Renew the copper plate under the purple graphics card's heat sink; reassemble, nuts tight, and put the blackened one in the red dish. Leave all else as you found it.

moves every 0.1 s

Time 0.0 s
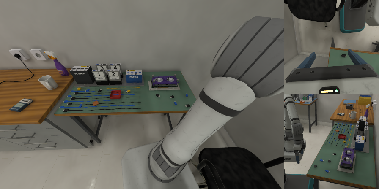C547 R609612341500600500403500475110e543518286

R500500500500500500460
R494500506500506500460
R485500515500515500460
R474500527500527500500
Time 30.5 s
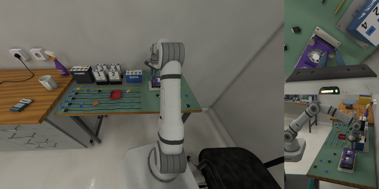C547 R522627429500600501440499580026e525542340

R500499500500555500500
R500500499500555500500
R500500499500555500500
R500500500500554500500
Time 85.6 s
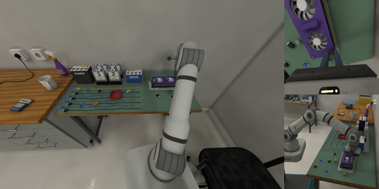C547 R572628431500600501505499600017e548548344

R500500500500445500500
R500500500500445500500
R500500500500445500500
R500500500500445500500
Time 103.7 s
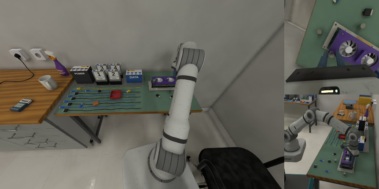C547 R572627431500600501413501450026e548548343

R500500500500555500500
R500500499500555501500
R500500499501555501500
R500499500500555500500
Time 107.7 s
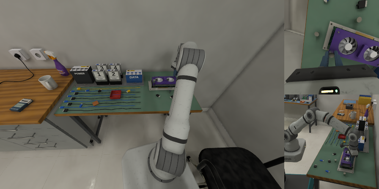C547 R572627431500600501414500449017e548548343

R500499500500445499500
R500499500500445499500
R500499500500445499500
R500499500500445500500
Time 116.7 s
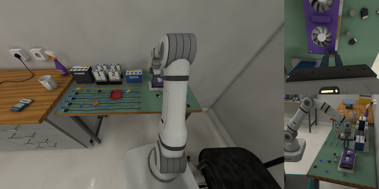C547 R522628411500600500529500404017e525531326

R500499500501443500500
R500499500501443500500
R500499500500443500500
R500499500500448500500
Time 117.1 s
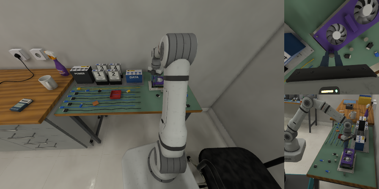C547 R522628411500600500589500455017e525531326

R500499500501457500500
R500499500501474500500
hold
hold
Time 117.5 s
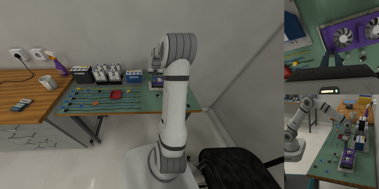C547 R523628411500600501599500485017e525531326

hold
R500499500500500500500
R500499500500500500510
R500499500500501500509
R500499500500505500500
R500500500500517500500
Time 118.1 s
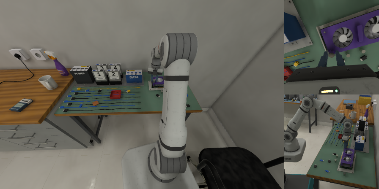C547 R522628411500600501598501479026e525531326

R500500500500531500500
R500500499500544500500
R500500499500551500500
R500500500500554500500
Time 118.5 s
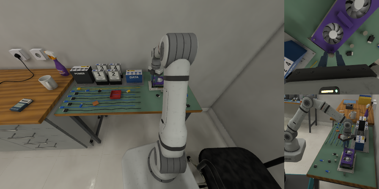C547 R523628411500600501567501425026e525531326

R500500500500555500500
R500500500500555500500
R500500500500555500500
R500500500500555501500
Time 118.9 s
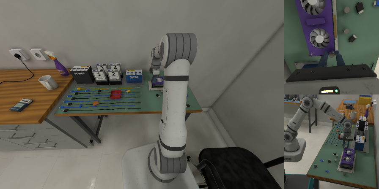C547 R522628411500600501495501400026e525531326

R500500500500555501500
R500499499500555500500
R500499500500555500500
R500500500500555500500
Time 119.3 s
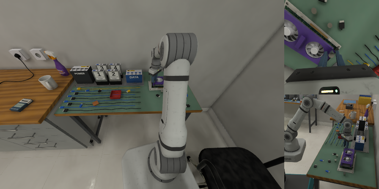C547 R522628411500600501426501433026e525531326

R500500500500555501500
R500500500500555501500
R500500500500555500500
R500500500500555500500
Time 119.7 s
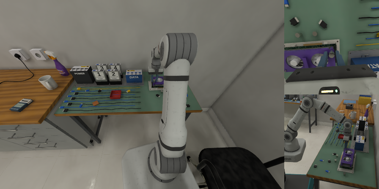C547 R522628411500600501400500505026e525531326

R500500500500555500500
R500499499500555501500
R500499499500555501500
R500500500500555500500
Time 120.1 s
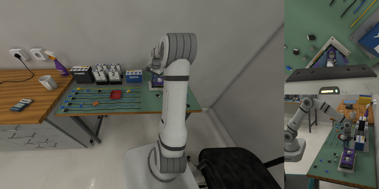C547 R522628411500600501433499574026e525531326

R500500500500555500500
R500500500500555500500
R500499500500555501500
R500500500500555501500
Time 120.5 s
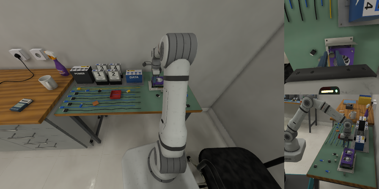C547 R522628411500600501505499600026e525531326

R500500500500554500500
R500500500500549500500
R500500500500540500500
R500500500500524500500
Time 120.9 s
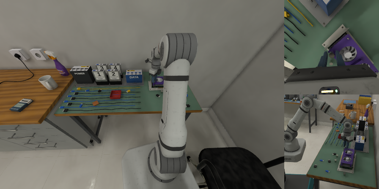C547 R522628411500600501563500577026e525531326

hold
R500499500500502500500
hold
hold
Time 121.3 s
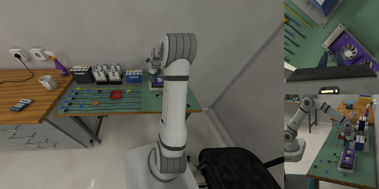C547 R522628411500600500567500575026e525531326

R500500500500498500474
R500500500500495500500
R500500500500483500500
R500500500500468500500
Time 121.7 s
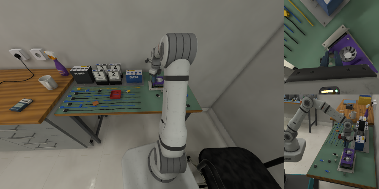C547 R522628411500600500553500585017e525531326

R500500500500456500500
R500500500500449500500
R500499500500446500500
R500499500500445500500
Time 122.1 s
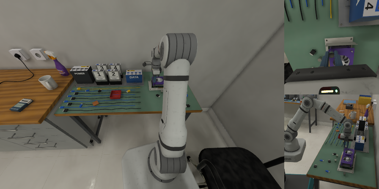C547 R523628411500600500484500599017e525531326

R500499500500445500500
R500499500500445500500
R500499500500445500500
R500499500501445500500
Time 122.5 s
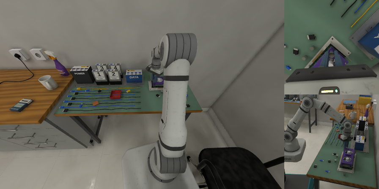C547 R523628411500600500419500559017e525531326

R500499500501445500500
R500499500500445500500
R500499500500445500500
R500499500500445500500
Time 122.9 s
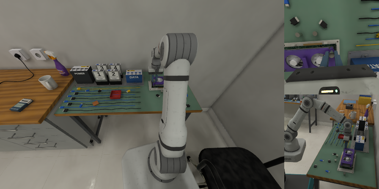C547 R523628411499600500401500484017e525531326

R500499500500445500500
R500499500501445500500
R500499500501445499500
R500499500500445499500
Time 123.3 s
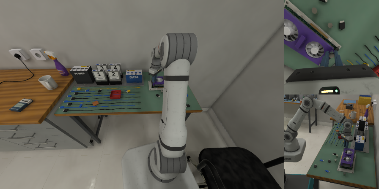C547 R522628411500600501441500419017e525531326

R500499500500445499500
R500499500500445500500
R500499500500445500500
R500499500501445500500
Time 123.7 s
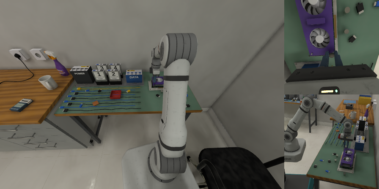C547 R523628411500600500515500401017e525531326

R500499500501445500500
R500499500500445500500
R500499500500445500500
R500499500501446500500
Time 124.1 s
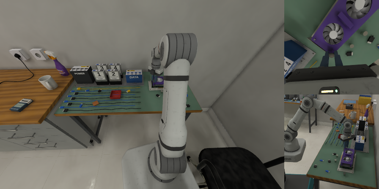C547 R523628411500600500580501440017e525531326

R500499500501451500500
R500499500500459500500
R500499500500475500500
hold
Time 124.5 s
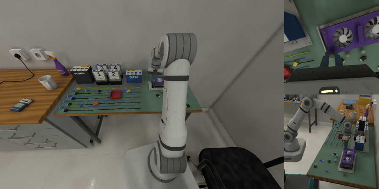C547 R523628411500600500599501485017e525531326

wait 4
R500498500
hold
hold
R500498500500501500510
R500498500500505500509
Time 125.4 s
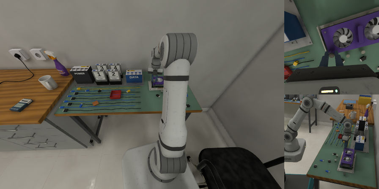C547 R523627411500600501599501483024e525531326

R500498499500517500500
R500500499500531500500
R500500500500544500500
R500500500500551500500
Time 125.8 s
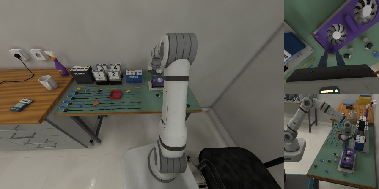C547 R523627411500600501579501439026e525531326

R500500500500554500500
R500500500500555500500
R500500500500555500500
R500500500500555500500
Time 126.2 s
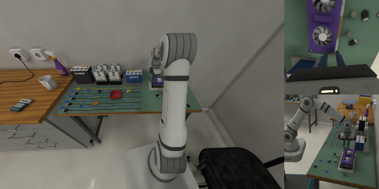C547 R523627411500600501514501401026e525531326

R500500499500555500500
R500500499500555501500
R500500500500555501500
R500500500500555500500
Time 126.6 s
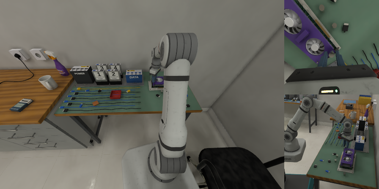C547 R523627411500600501440500420026e525531326

R500500500500555500500
R500499500500555500500
R500499500500555501500
R500500500500555501500
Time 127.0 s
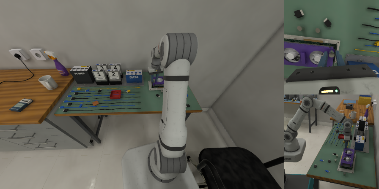C547 R522627411500600501401500486026e525531326

R500500500500555500500
R500500500500555500500
R500500500500555500500
R500500500500555501500
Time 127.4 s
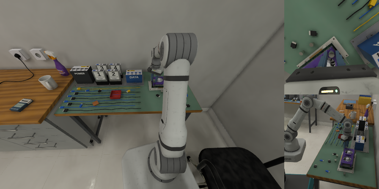C547 R523627411500600501420500560026e525531326

R500499500500555501500
R500499500500555500500
R500500499500555500500
R500500499500555500500
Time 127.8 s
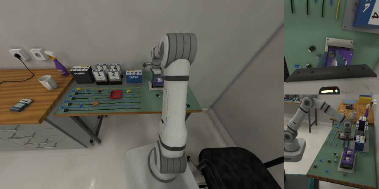C547 R522627411500600501485499599026e525531326

R500500500500555501500
R500499500500554501500
R500500500500548500500
R500500500500540500500
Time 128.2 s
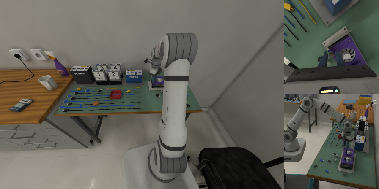C547 R522627411500600501554500584026e525531326

R500500500500524500500
R500500500500510500500
hold
R500499500
R500499500500499500474
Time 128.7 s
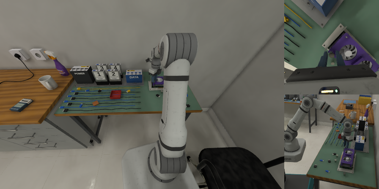C547 R522627411500600501566500575026e525531326

hold
R500500500500495500500
R500500500500483500500
R500500500500468500500
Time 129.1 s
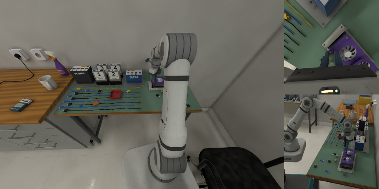C547 R522627411500600501558500581017e525531326

R500500500500456500500
R500500500500449500500
R500500500500446500500
R500500500500445500500
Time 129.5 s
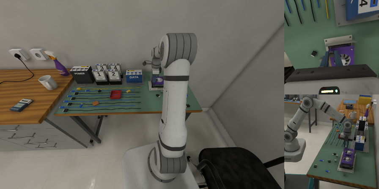C547 R522627411500600501494499600017e525531326

R500500500500445500500
R500500500500445500500
R500500500501445500500
R500500500501445500500
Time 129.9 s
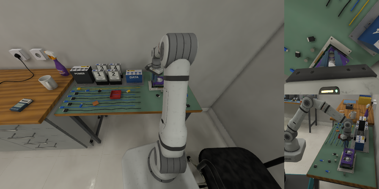C547 R522627411499600500425499566017e525531326

R500500500501445499500
R500500500500445499500
R500500500500445500500
R500500500500445500500
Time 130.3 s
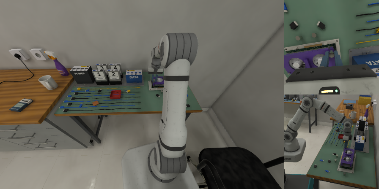C547 R523627411500600501400500494017e525531326

R500500500500445500500
R500500500500445500500
R500500500500445500500
R500500500500445499500
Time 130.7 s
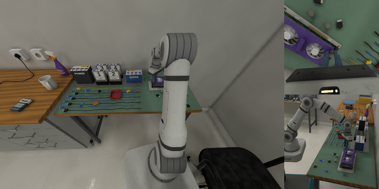C547 R523627411499600501433500425017e525531326

R500500500500445499500
R500500500500445500500
R500500500501445500500
R500500500501445500500
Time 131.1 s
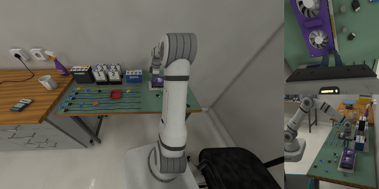C547 R523627411500600500505501400017e525531326

R500500500500445500500
R500500500500445500500
R500500500500445500500
R500500500500446500500
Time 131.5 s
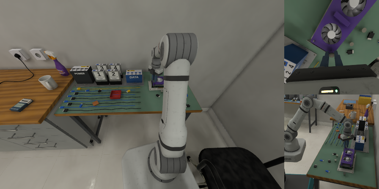C547 R523627411500600500574501433017e525531326

R500500500501451500500
R500500500501459500500
R500501499500475500500
hold
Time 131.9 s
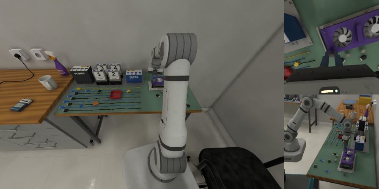C547 R523627411500600501599501483017e525531326

hold
hold
R500501499500502500510
R500501499500505500509
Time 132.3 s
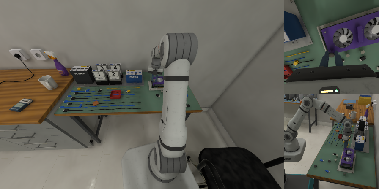C547 R523627411500600501599501483023e525531326

R500500500500518500500
R500499500500532500500
R500499500500544500500
R500500500500551500500
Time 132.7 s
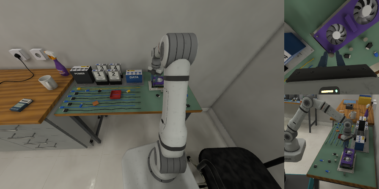C547 R523627411500600501580501439026e525531326

R500500500500554500500
R500500500500555500500
R500500500500555500500
R500499500500555500500
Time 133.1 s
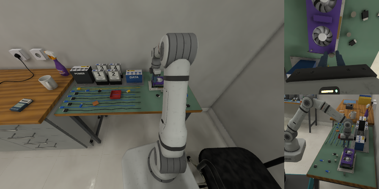C547 R523627411500600501514501401026e525531326

R500500500500555500500
R500500500500555500500
R500500500500555501500
R500499500500555501500
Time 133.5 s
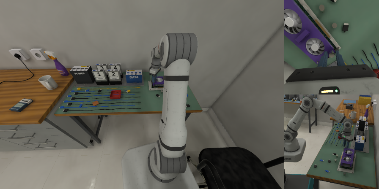C547 R523627411499600501440500420026e525531326

R500499500500555500500
R500500500500555500500
R500500500500555500500
R500500499500555500500
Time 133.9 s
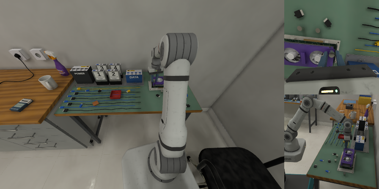C547 R523627411500600501401500486026e525531326

R500500500500555500500
R500500500500555501500
R500500500500555501500
R500499499500555500500
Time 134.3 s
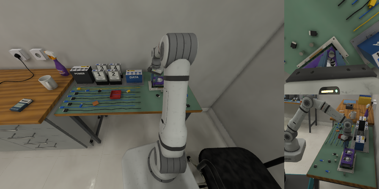C547 R522627411500600501420499560026e525531326

R500499500500555500500
R500500500500555500500
R500500500500555501500
R500500500500554500500
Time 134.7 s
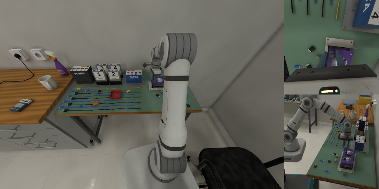C547 R522627411499600501486499599026e525531326

R500500500500555500500
R500500500500554500500
R500500500500549500500
R500499500500540500500
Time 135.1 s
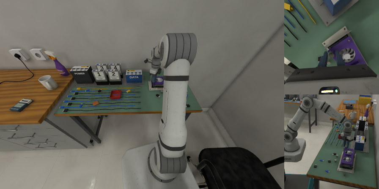C547 R523627411500600500555500584026e525531326

R500500500500524500500
hold
R500500499500502500500
hold
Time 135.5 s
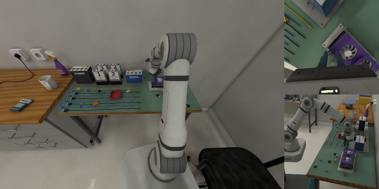C547 R522627411500600500566500575026e525531326

hold
R500500500501498500474
R500500500501495500500
R500499500500483500500
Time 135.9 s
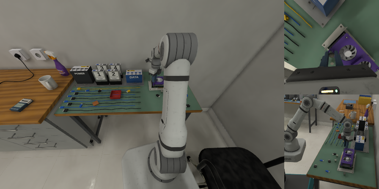C547 R523627411500600501562499578018e525531325

R500499500499468500500
R500499500500456500500
R500499500500449500500
R500499500500446500500
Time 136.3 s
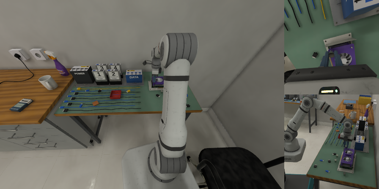C547 R523627411500600501503499600017e525531326

R500499500500445500500
R500499500500445500500
R500499500500445500500
R500499500500445499500
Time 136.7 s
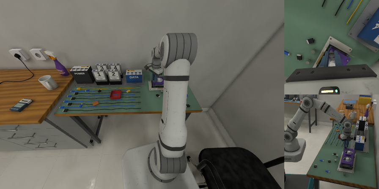C547 R523627411499600501432499573017e525531326

R500499500500445499500
R500499500500445500500
R500499500500445500500
R500499500500445500500
